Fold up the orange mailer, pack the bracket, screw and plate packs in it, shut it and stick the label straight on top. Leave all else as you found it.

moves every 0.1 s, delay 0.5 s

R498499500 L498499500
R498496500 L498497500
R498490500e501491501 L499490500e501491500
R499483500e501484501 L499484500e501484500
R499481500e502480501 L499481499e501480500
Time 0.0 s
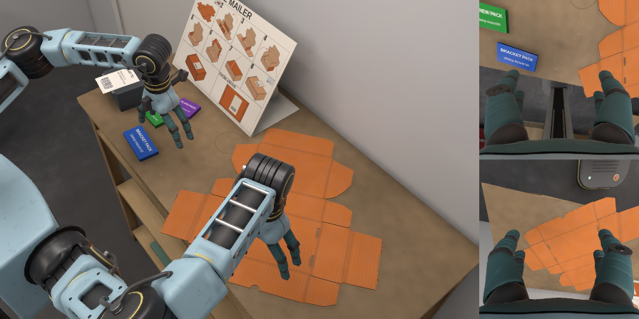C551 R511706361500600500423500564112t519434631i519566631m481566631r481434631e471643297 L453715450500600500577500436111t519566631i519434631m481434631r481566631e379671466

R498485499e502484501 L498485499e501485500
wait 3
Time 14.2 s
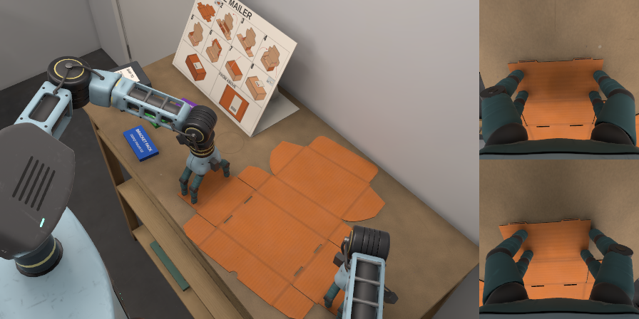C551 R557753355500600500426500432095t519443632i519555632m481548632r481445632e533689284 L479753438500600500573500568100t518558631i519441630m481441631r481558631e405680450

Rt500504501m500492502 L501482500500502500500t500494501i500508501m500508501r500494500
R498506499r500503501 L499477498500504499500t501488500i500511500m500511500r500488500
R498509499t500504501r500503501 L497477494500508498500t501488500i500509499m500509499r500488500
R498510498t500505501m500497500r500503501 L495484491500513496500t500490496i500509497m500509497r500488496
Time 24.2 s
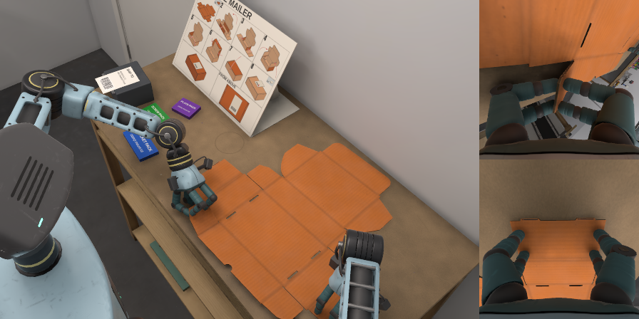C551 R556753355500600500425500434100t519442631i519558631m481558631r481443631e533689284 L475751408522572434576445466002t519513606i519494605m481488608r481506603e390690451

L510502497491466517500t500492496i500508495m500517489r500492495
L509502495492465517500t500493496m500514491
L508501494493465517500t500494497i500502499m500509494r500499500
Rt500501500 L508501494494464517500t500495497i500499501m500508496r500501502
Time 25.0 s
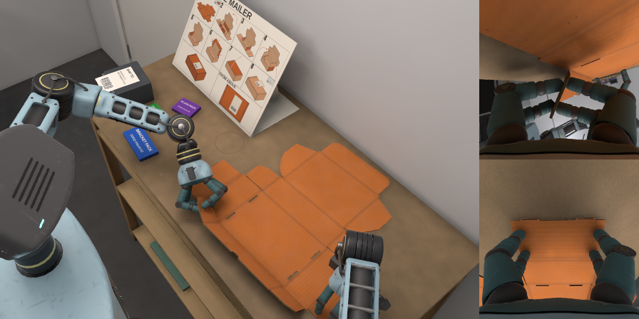C551 R556753355500600500426500433098t519443631i519558631m481558631r481443632e533690283 L480750408536562430593482532000t519514608i519498604m481487608r481503603e389690451

Rr500506502 L508499502491485510500i500499501
Li500499501r500501501
hold
Rt500500499m500494502r500505501 Lt500499499r500501500
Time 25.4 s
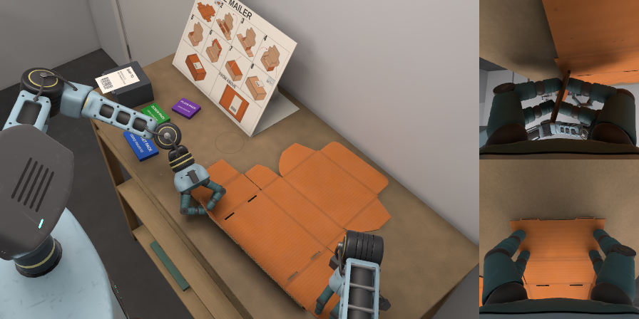C551 R556753355500600500426500433098t519443631i519558631m481557631r481443631e533690283 L482750408549564441576502565001t519513606i519495606m481487608r481505606e385687451

Li500499500
L504501499499499502500
Rt500499500i500496501r500504501 L507501501495493508500t500498499e509494501
Rm500495502 L511501503490486514500i500501499m500504499r500499499
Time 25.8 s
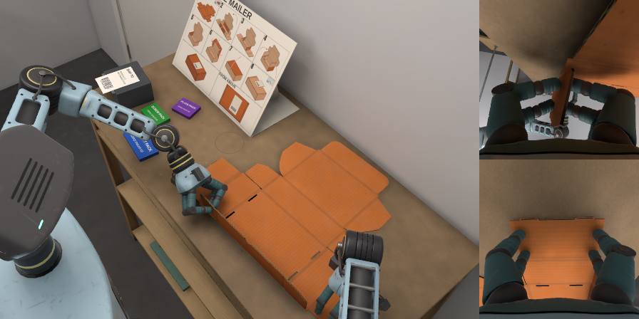C551 R556753355500600500425500433098t519443632i519557631m481557631r481443632e533690283 L483749408551563442567513574003t519514607i519494607m481487608r481506607e385687451

L513501505487481519500t500497499i500502499r500498499
L513502506487478522500
Rm500495501 L511502506487477523500t500498499
L509503507487477523500t500499499i500499500m500502500r500501500
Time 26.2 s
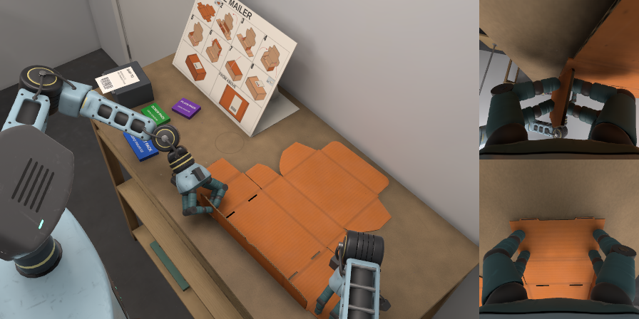C551 R556753355500600500425500434099t519443631i519557631m481557631r481443631e533690283 L484749408551563442566514574004t519514607i519493607m481487608r481507607e386686451

Ri500497500m500496501r500503501 L507503508487477523500t500500499i500498501m500501501r500502501
L505504509487476523500t500501501m500500501
L504503509487476522500i500498501r500502501
Ri500498501 L503503509487476522500i500500501m500503498r500501500
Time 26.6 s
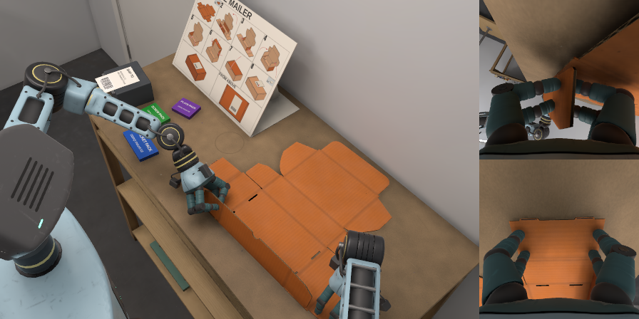C551 R556753355500600500425500434099t519442631i519557631m481557632r481443631e533690283 L486750410550566444545536582001t519512607i519495606m481488608r481506606e390683452

Rm500497501 L502503509487475521500t500498499i500501500m500506497r500499500
L501503509487475521500m500507495
L501502509487474521500t500497497i500501499r500499499
Ri500499501 L501502509488476520500t500498498m500508495
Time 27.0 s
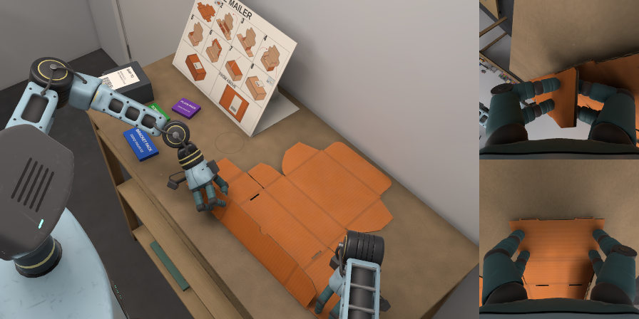C551 R556753355500600500424500435099t519442631i519557631m481557631r481443631e533690283 L488751412547570446511556582004t519514608i519493607m481486610r481507607e394680452

L501502507491482514500
Rm500498501 L500503505496491507500t500498499m500510495
L501502503502504497500t500500501i500499502m500498499r500501502
Ri500499501 L501501500508516488500t500496498i500504499m500504497r500496499
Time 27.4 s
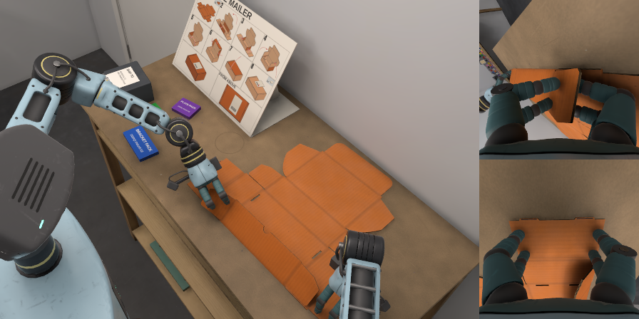C551 R556753355500600500424500435099t519442631i519557631m481557631r481442631e533690284 L488752415545572448476566571004t519515608i519494607m481482612r481507607e396677451

Rt499501501m500499501 L502500497513524481500t500493495i500508495m500511493r500492495
Ri500499501 L502498494515528478500t500492494i500510492m500514492r500491493
Rr500502501 L502497492516529477500t500492496i500509495m500510493r500493496
Rt499500500 L502497491516529476500t500494498i500506498m500502498r500497500
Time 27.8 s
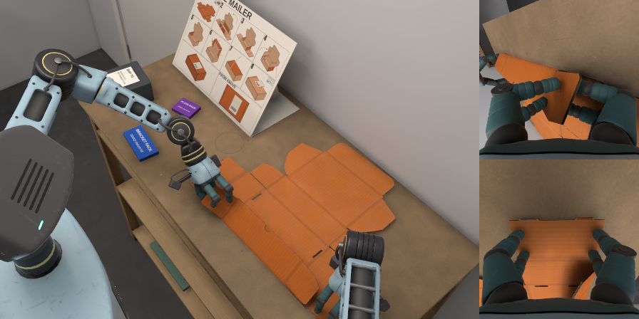C551 R556753355500600500424500435099t519442631i519557631m481557631r481442631e533690284 L488752416544574450458567561005t519516609i519494607m481475614r481507606e397675451

Rr500502501 L502497490516529475500t500499500i500502500m500498502r500500501
Ri500499500 L503497489516529474500t500503500i500498500m500495503r500502501
Rm500499501 L501497489516528474500t500505500i500496500m500493503r500505501
Rr500502501 L497497490516528473500t500505500i500495500m500493501r500506501
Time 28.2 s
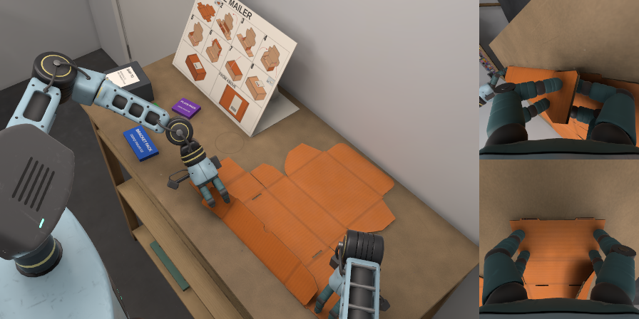C551 R556753356500600500424500435099t519442631i519558631m481558631r481443631e533690284 L488752415546572448489563577000t519513607i519497605m481483609r481500603e394679452

L494497491517528473500i500496500r500505500
L492498491518527474500t500505500i500493500m500496500r500507500
L492499491519527475500t500502500i500488501r500513502
L490499493520526477500t500504501i500487503r500515504
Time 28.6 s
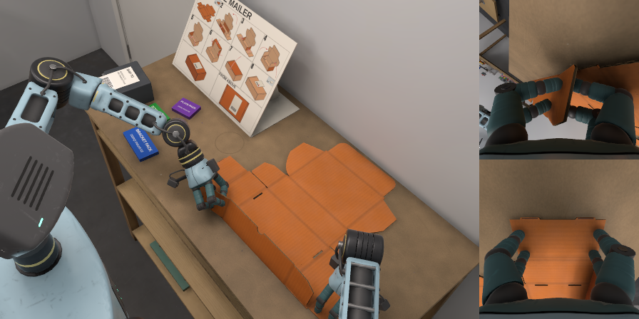C551 R556753356500600500424500435100t518442631i519558631m481558631r481442631e533689283 L488750412548568445532544584002t519514608i519496606m481480610r481501604e392683452

Rr500501501 L482491500515520483500i500490502m500501499
L473482509510512490500m500503499
Ri500498500m500499500 L466475515506507495500r500504501
Rr500501500 L468473518503503498500r500502501
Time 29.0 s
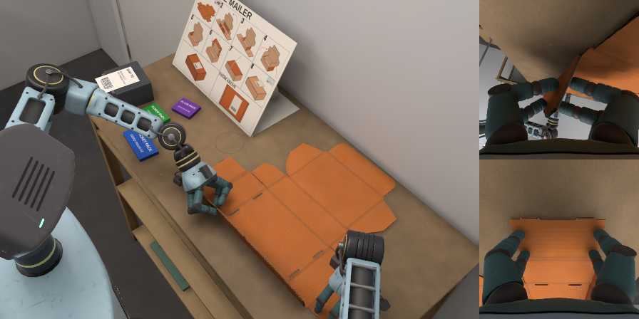C551 R556753356500600500424500435100t518442631i519558631m481558631r481443631e533690283 L485749409551565443570508571016t519520608i519487607m481474611r481511605e387687451

L486480521499492506500
Rt500501500 L508490524495480515500
Ri500498501m500500501 L525497527492471522500e521490506
L533500528491467525500e532488508
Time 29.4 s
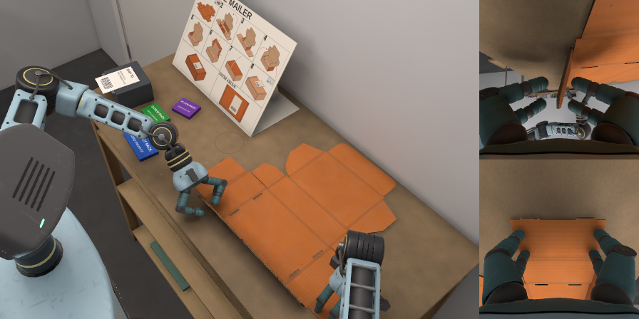C551 R556753356500600501424500435100t518442631i519558631m481558631r481442632e533690283 L479746410551565443581488558028t519523609i519478609m481475610r481521608e378686450

L535500528491465526500e537487507
Rm500500501 L535501527491465526500e540486505
L534501527491465526500
Rt501501500 L535500528491465525500
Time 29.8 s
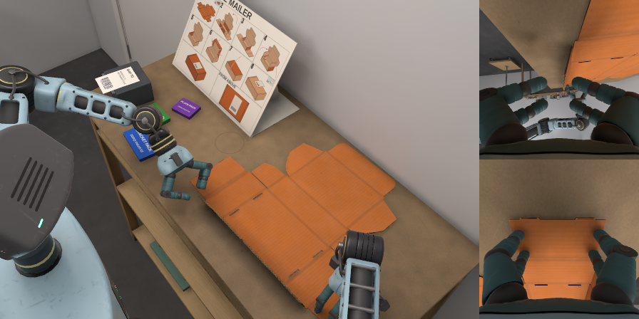C551 R556753356500600500424500435100t518441631i519558631m481557631r481442631e533689283 L475740417551568448575495566029t519523609i519478609m481476610r481523609e374683449

L535500528491464525500
L535500528492464525500
Rm500501500r500500501 L535501527492465526500
L535501528492465526500
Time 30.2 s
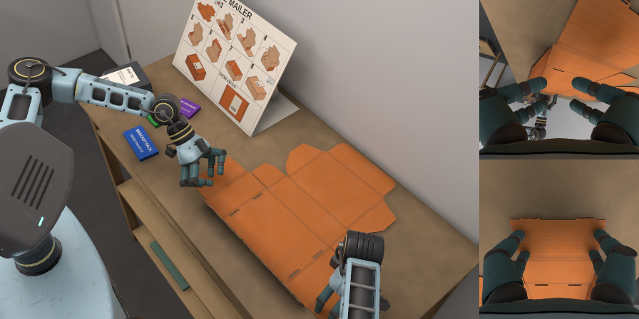C551 R556753356500600500424500435100t518442631i519558631m481558631r481442631e533689283 L486741427548578459541522588029t519523609i519478609m481476610r481523609e388679452

L536501528491465526500
Rt500501501 L534501526492466524500
Ri500497501 L525501518494476517500
hold
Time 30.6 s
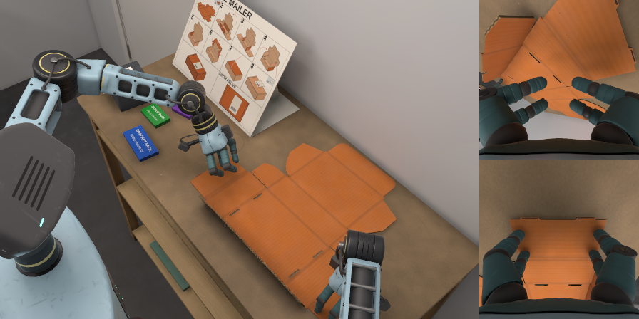C551 R556753356500600500424500435100t519442631i519558631m481558631r481442631e533689283 L496741437538586467495538593029t519523609i519478609m481476610r481523609e404675451

Rt499501500
Rr500500499
hold
hold
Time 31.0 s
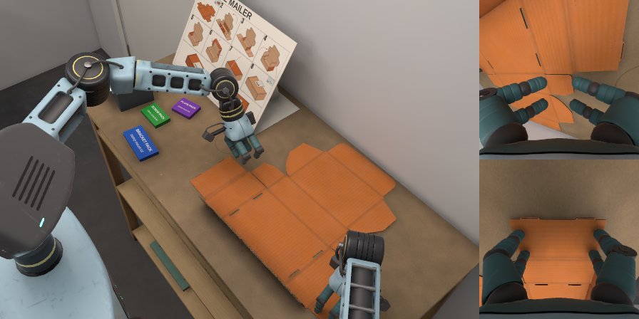C551 R556753356500600501424500435100t519442631i519558631m481558631r481442631e533689283 L507741447524592470450539578029t519523609i519478609m481476610r481523609e423675444

L509522498501501500500
Rt500500501 L516542497501503499500
Rr500500501 L516548496501503499500
L511538496
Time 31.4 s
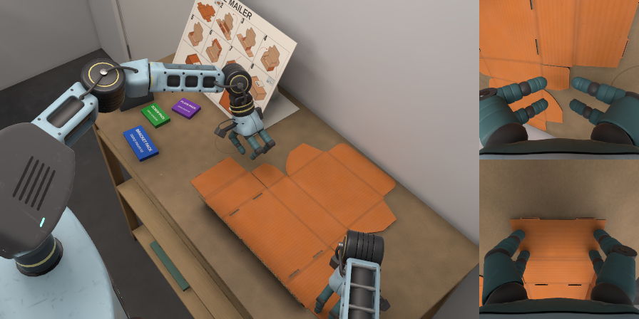C551 R556753356500600500424500435100t519442631i519558631m481558631r481442631e533689283 L509742449522593470443537573029t519523609i519478609m481476610r481523609e426676443

L507523495
Rm500502500 L507511493
L507504491
L507500492
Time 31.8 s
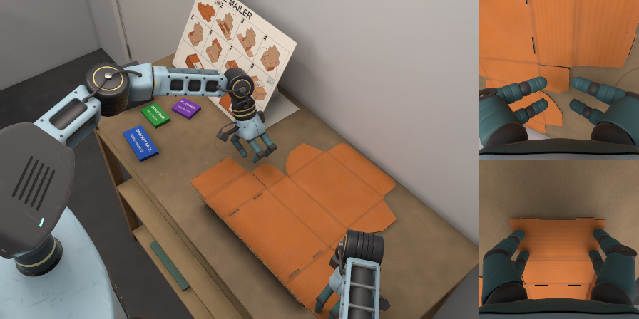C551 R556753356500600500424500435100t519442631i519558631m481558631r481442631e533689283 L512749448522593470445537574029t519523609i519478609m481476610r481523609e431682440

L506493493497500498500
L505485494493500495500
L504479495487500491500
Rt499500500 L504476494483501488500r500496498
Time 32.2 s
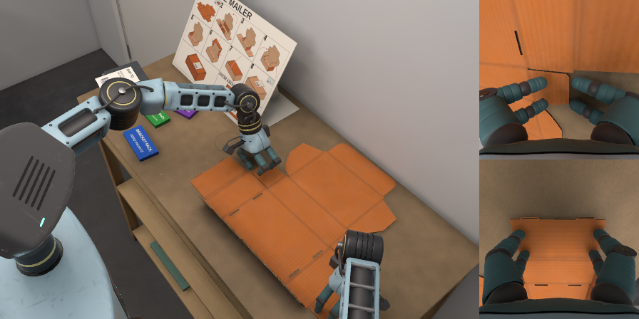C551 R556753356500600500424500435100t519442631i519558631m481558631r481442631e533689283 L515757447522593470446537575029t519523609i519478609m481476610r481523609e434685438

L505477492480501486500r500495498
L507477490480501485500
Ri500496502m500503501 L510479487485501489500r500494498
L510482485491501494500
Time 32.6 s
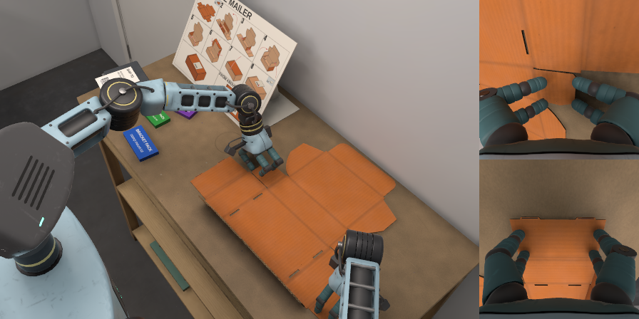C551 R556753356500600500424500435100t519442632i519558631m481558631r481442631e533689283 L516754446525591466446542573030t519524609i519478609m481476610r481526611e432685439

Rt499500499 L504489494497501499500
Ri500496501m500503500 L495498504502501502500
L490509512r500501503
Rm500503499r500500499 L488517514r500502502
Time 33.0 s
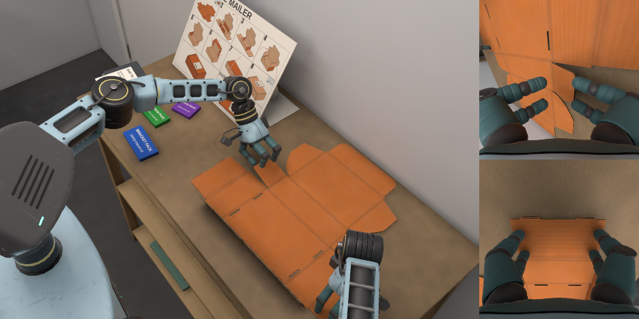C551 R556753356500600500424500435100t519442631i519558631m481558631r481442631e533689283 L517746444538577449455564562029t519523609i519478609m481476610r481524608e428688442

L490524512501500501500r500503501
Rt501500501 L493527508501499501500m500501499r500499500
Ri500496500m500503499 L500522503502495499500t500497499i500504499m500505498r500495498
Rt501501501r500500501 L507515499502490498500t500495500i500504501m500505500r500496500
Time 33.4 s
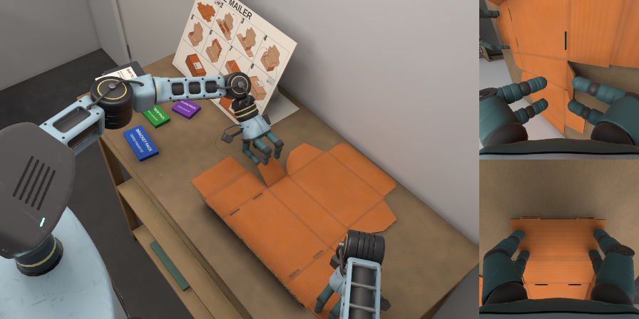C551 R556753356499600500424499435100t518442631i519558632m481558632r481442631e533689283 L517743443539575447456566561029t519523609i519478609m481476610r481520608e427687442

L511508496503486497500t500497498i500504498m500504498r500496498
L512505495503485497500t500494496i500509495m500509495r500491495e485493508
L510503495503489498500t500499500i500501500m500501500r500499500
L508502495t500497499i500505498m500505498r500495498
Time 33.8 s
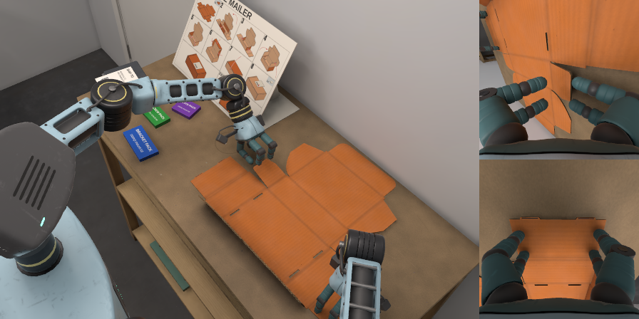C551 R556753356499600500424499435100t518442631i519558631m481558632r481442630e533689284 L514750447539576448456565561029t519523609i519478609m481477609r481521609e427691442

L506501495t500493497i500509496m500509496r500491496
L505501496t500492495i500511493m500512493r500489493
L505501496t500491495i500511493m500512493r500489493
L504501496500500499500i500508495r500492494
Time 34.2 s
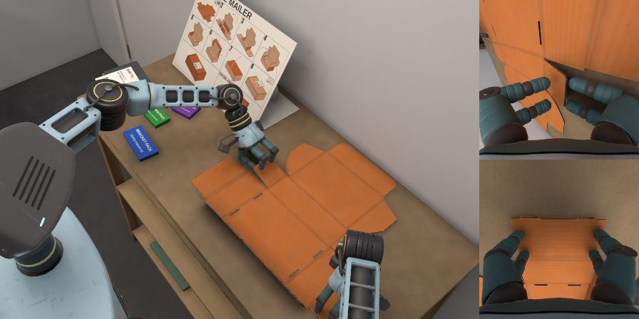C551 R556753356500600500424500435100t518442631i519558631m481558631r481442631e533689283 L517753447548576456449565556016t519518607i519485606m481484606r481514606e422689444

Lr500491494
L503502497501501499500t500499498i500504498m500505497r500494496
Ri500497502m500504500 L502501497507506493500i500503499m500504498
Rr500501501 L501500496514512487500t500500499m500503498r500495497
